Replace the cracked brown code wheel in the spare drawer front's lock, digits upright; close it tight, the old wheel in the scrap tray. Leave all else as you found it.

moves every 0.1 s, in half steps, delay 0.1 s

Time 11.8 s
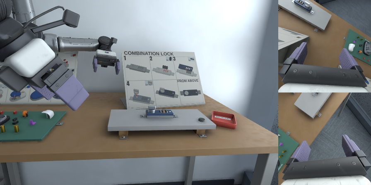C516 R467527324541580545577496437094e367485294 L465528438521562425408486463094e381493438

hold
R500494500 L500494500
R500482500e500482500 L500482500e500482500
R500466500e500464500 L500466500e500464500
R502452499e500454500 L502452499e500454500
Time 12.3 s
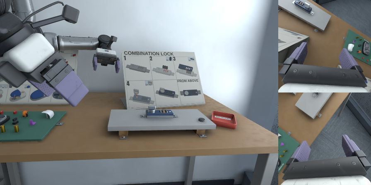C516 R466522324541580545577496437094e366482294 L465524438521562424408486463094e381489438

R500446500e501456497 L500446500e499456498
R500450500e501456497 L500450500e499458498
R500458500e500458500 L500458500e500458500
R500462500e501458502 L500462500e500458500
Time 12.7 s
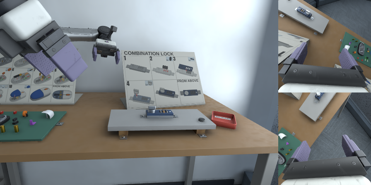C516 R467512324541580544577496437094e367472294 L465514438521562425408486463094e381480438

R500466500e499460503 L500466500e500458500
R500478500e499468503 L500478500e499466503
hold
hold
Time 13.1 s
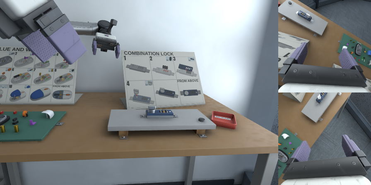C516 R467507324541580545577496437094e367466294 L465509438521562424408486463094e381473439

hold
hold
hold
L492502498507506492460e479504512
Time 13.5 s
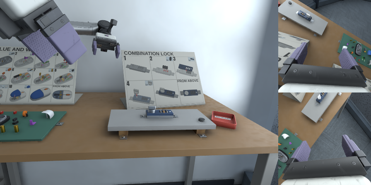C516 R467507324541580545577496437094e367466294 L465509438521562424408486463094e381474439

L481506495514514480460e459508526
L467512491523524468460e441508522
L460514486530532457500
L456514484535536449460
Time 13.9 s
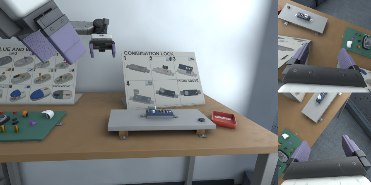C516 R467507324541580545577496437094e367466294 L460511436523568430403507475081e374475442

L453514486539538447500
L451516487540540449500
R498500501500500500465 L452516484541542451500
R493504511498500501500 L452514484544544456500
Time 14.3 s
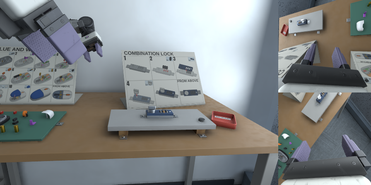C516 R466507324541580545577496437094e367466294 L449514433533576445414549516046e352475446

R485510522497498502460 L450514485546544459500
R479514535493498504460 L451514487547546461500
R474516543491498505460 L453514486547546461500
R467520551491498505500 L453514486547548466500
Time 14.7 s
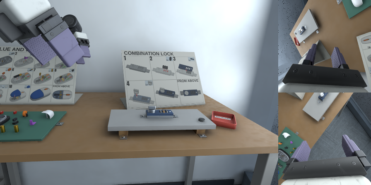C516 R462510331538583541578495438087e364467298 L438517429541582460444557560046e338472453

R463524556491496508460 L450514485549548469500
R462524562491496508468 L450514485551548473500
R460524563488496507500 L451514487553550476500
R458524564488496507500 L451514487555550480500
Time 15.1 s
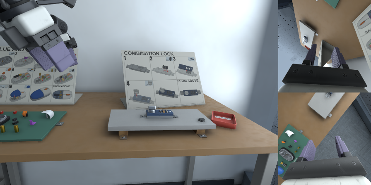C516 R454515344533587536580494440051e360470306 L427520426547585476483535592046e328468459

R460524563488496507500e485508539 L451514487553548481500
R460524563489496509500e487508538 L452514484554550482500
R460524563489496509500e486508543 L452514484557550487500
R459524565491496508500e486508547 L451512487558548492500
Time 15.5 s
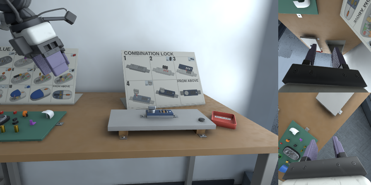C516 R446520357527592529582494443046e357472315 L417523423552585493522494597046e321464461

R458524564491496508500e486506547 L450512485558548496500
R458526564489496509500e488504546 L450512485559548498500
R458526564489496509500 L451512487559548498500
R460524563489496509500 L451512487559548503500
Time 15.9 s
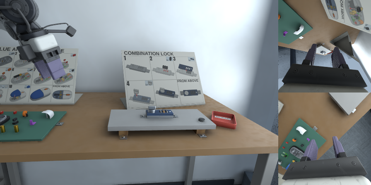C516 R437526371520595522584495446046e354472326 L406526420556582511553455572046e318462461

R458524564489494509500 L448514486560548507500
R460524563489494509500 L450512485560546511500
R460524563491496508500e496500544 L451512487561544513500
R459524565491496508500e498498545 L450512485560542516500
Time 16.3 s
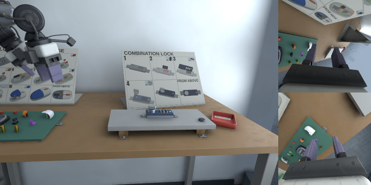C516 R429530383514598516586496449046e353473334 L396528418556579526572438530046e317462460

R460524563489496509500e499496547 L450512485561542518500
R460522563489496509500e501496550 L450510485560542520500
R460522563491496508500e500496548 L450510485559540526500
R462522562491496508500e504496546 L450512485559536530500
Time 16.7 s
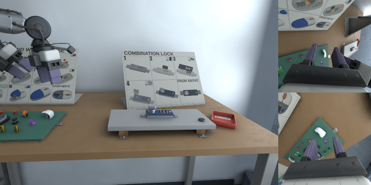C516 R419536398507599508588497453046e352472347 L384531414556570544583451472046e317462455

R463522556491496508500e515498533 L450512485559534530500
R469518550492496507500e526504517 L454510485557532530500
R473516541494496506500e530506508 L458508487548530527500
R480512533496498505500e525504507 L469506490537522520500
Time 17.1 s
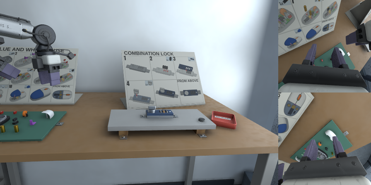C516 R413540409502600502590499455046e357472352 L374533411555561557578487439046e318463448

R484508523496498505500e517502506 L478504494525514515500
R491504512e509502504 L491502496514506508500
L497502499504502502500
L500500500
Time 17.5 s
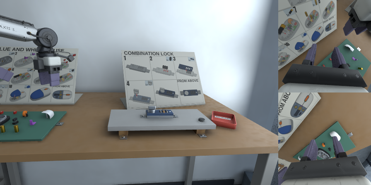C516 R410541412500600500590500456046e359472353 L371534410555557561574501433046e318463445

hold
hold
Re514504488
R501500502e529508474
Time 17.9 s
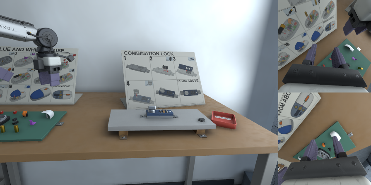C516 R410541413500600500590500456046e360473352 L371533410555557561574500433046e318463445

Re531510473
hold
hold
hold
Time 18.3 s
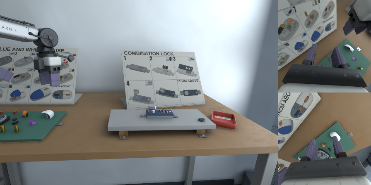C516 R410541413500600500590500456046e364474348 L371533410555557561574500433046e318463445

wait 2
B503500496
B511500489
B520500479
B529500470
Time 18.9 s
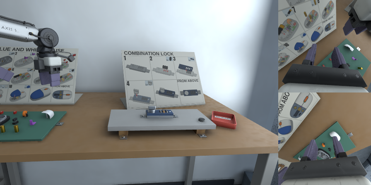C516 R413542412500600500589500454046e367474349 L374533410556558560573500431046e324463447

B538501461
R502500499 B546502453
B553504446
B559507441
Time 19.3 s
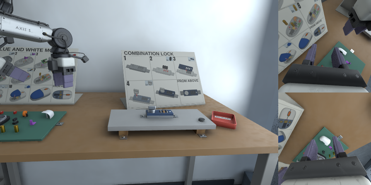C516 R432541407500600500583500444046e380474351 L393533411563557552564500423046e350463454

B563510437
B566513433
B567517431
B566521431
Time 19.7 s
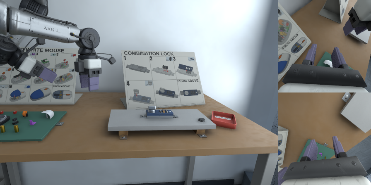C516 R462541399500600500570500429046e400474355 L424533410572557539548500412046e391463462

B564524432
B561526434
B556528437
B550528442
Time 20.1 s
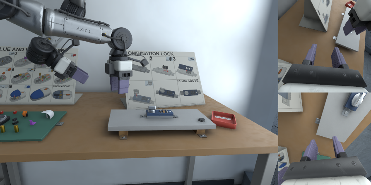C516 R491541392500600500555500416046e420474361 L456533410578557524529500404046e433463468

B543526448
B535524456
B528521464
B521516472
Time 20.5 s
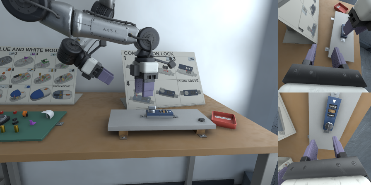C516 R510541386500600500542500409046e434474366 L478533409581557512515500401046e462463470

B513511481
B506505491
hold
hold
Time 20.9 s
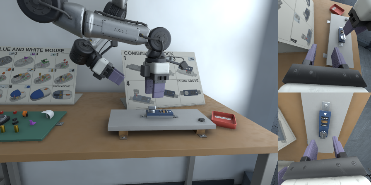C516 R515541384500600500537500407046e438474368 L485533409581557508510500401046e469463470

hold
hold
hold
hold
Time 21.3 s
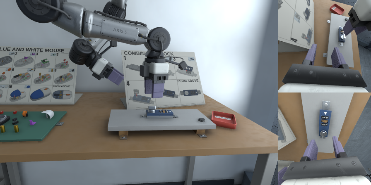C516 R515541384500600500537500407046e438474367 L484533409581557508510500401046e468463470

hold
R499514503500500500497e501496513
R498528504500500500497e503494529
R497538506e506494531
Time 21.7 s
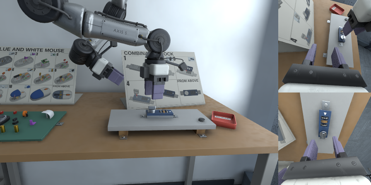C516 R515544385500600500537500407046e438473370 L485533409581557508510500401046e468463470

R498542504e512496516
R498538504
R499532503
R500528500
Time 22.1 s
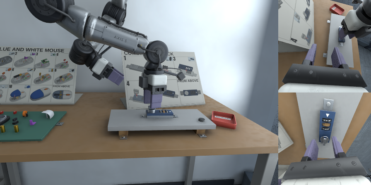C516 R514553386500600500537500407043e441473372 L484533409581557508510500401046e468463470

R501524497e512504484
Re506504483
R499504498
hold
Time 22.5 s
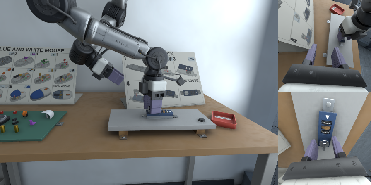C516 R514556385500600500537500407043e443473370 L485533409581557508510500401046e468463470

R501500502502500499460
R500500500502500499460
R500500500500500500460
R500500500
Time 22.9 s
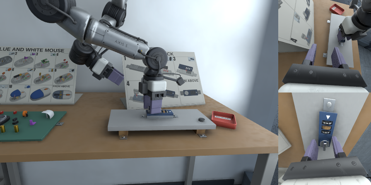C516 R514556385500600500537500407043e442473370 L484533409581557508510500401046e468463470

hold
R500500500500500500466
hold
hold
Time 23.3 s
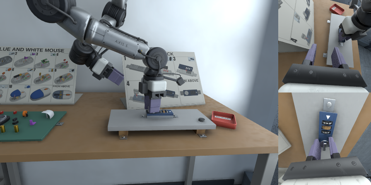C516 R514556385500600500537500407025e442473370 L485533409581557508510500401046e468463470

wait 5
R500500500500492500500
R500500500500454500500
R500500500500412500500
R500500500500392500500e515510438
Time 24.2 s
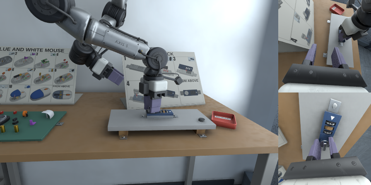C516 R514556385500600500566500424025e443474366 L485533409581557508510500401046e468463470

R500500500500390500500
R500500500500390500500
R500500500500390500500e526502441
R500500500500388500500
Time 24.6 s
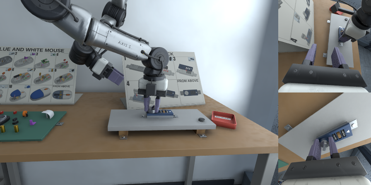C516 R514556385500600500600500496025e448475353 L484533409581557508510500401046e468463470

R500500500500388500500
R500500500499390498500e535494449
R500500500499390498500
R500500500500390500500
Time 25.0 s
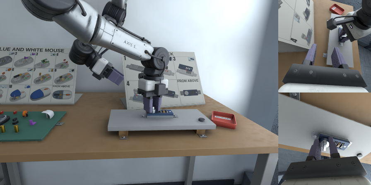C516 R514556385500600500571500571025e455474342 L485533409581557508510500401046e468463470

R500500500500388500500e540488458
R500500500500388500500
R500500500500390500500
R500500500500390500500e546482468
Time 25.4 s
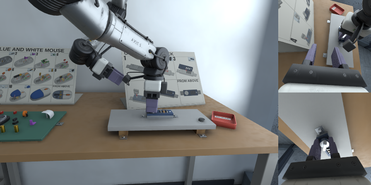C516 R514556385500600500496500600025e463471334 L485533409581557508510500401046e468463470

R500500500500390500500
R500500500500390500500
R500500500500390500500e551476480
R500500500500388500500
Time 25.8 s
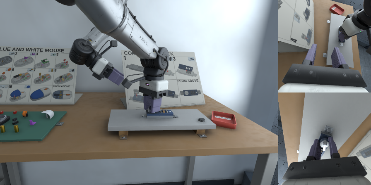C516 R514556385500600500431500572025e471468330 L485533409581557508510500401046e468463470

R500500500500388500500
R500500500500390500500e551472491
R500500500500390500500
R500500500499388498500
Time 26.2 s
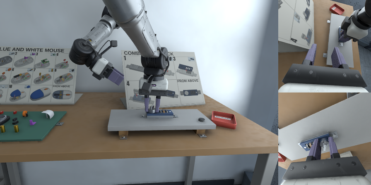C516 R514556385500600500401500488025e485461326 L485533409581557508510500401046e468463470

R500500500499390498500e533480502
R500500500500390500500e517488502
R500500500500388500500e503498501
R500500500500388500500e497502499
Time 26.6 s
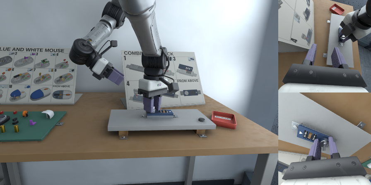C516 R514556385500600500441500419025e489458327 L485533409581557508510500401046e468463470

R500500500500390500500e502498499
R500500500502390499500e503498501
R500500500502388499500e497500499
R500500500500388500500e500500500
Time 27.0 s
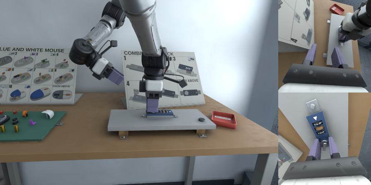C516 R514556385500600500520500402025e489458327 L485533409581557508510500401046e468463470

R500500500500396500500
R500500500500434500500
hold
hold
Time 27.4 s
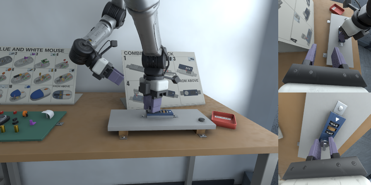C516 R514555385500600500564500423025e492456327 L485533409581557508510500401046e468463470

R500500500500500500500
R500500500500500500510
hold
hold
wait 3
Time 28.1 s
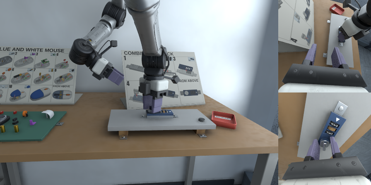C516 R514555385500600500564500423035e492456327 L485533409581557508510500401046e468463470

R500500500500508500500
R498500501500546500500
R498500501502586499500
R498500501500606500500
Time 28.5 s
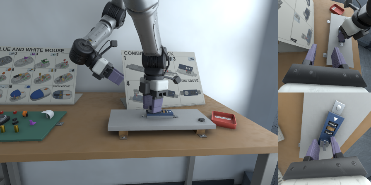C516 R514555385500600500545500411035e488459326 L485533409581557508510500401046e468463470

R500500500500610500500
R500500500500612500500
R499502498500612500500
R500500500500610500500
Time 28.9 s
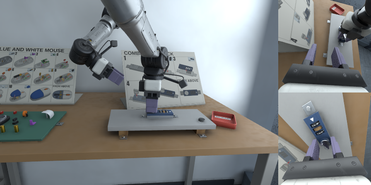C516 R514555385500600500465500406035e477465327 L485533409581557508510500401046e468463470

R500500500500610500500
R500500500499610498500
R500502500499610498500
R500500500500610500500
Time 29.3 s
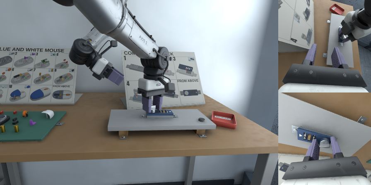C516 R514555385500600500408500461035e466470332 L485533409581557509510500401046e468463470

R500500500500612500500
R500500500500610500500
R499500503500610500500
R501500502500610500500e465510539
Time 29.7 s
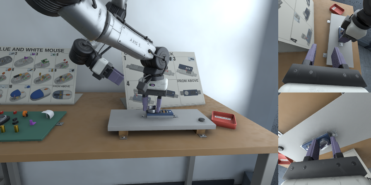C516 R514555385500600500409500542035e456474339 L485533409581557509510500401046e468463470

R500500500500610500500
R502500499500610500500
R501500502500612500500
R501500502498612501500
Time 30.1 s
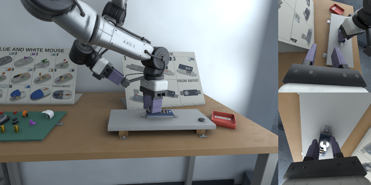C516 R514555385500600501459499591035e451475346 L485533409581557508510500401046e468463470

R498500501498610501500
R500500500499610498500e476498551
R500500500499610498500
R500500500500610500500
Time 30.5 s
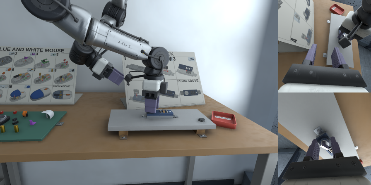C516 R514555385500600500549500587035e444475361 L484533409581557509510500401046e468463470

R501500502500610500500
R500500500500610500500e492492546
R500500500498610501500e498496520
R501500497498610501500e500498504
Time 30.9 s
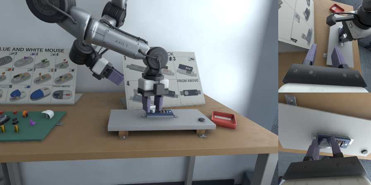C516 R514556385500600501597500524035e442473371 L485534409581557509510500401046e468463470

R501498502500612500500e500500500
R498500501500612500500e499500498
R500500500500610500500e498500497
R502500499500610500500e499500498
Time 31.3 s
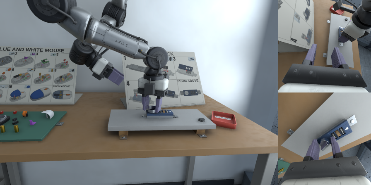C516 R514555385500600500588500453035e442473371 L485533409581557508510500401046e468463470

R500500500500604500500e498500501
R500500500500566500500
R500500500500524500500
hold
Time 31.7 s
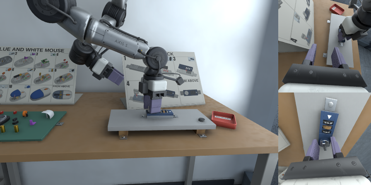C516 R514555385500600500538500407035e442473372 L484533409581557508510500401046e468463470

R500500500500500500465
hold
hold
hold
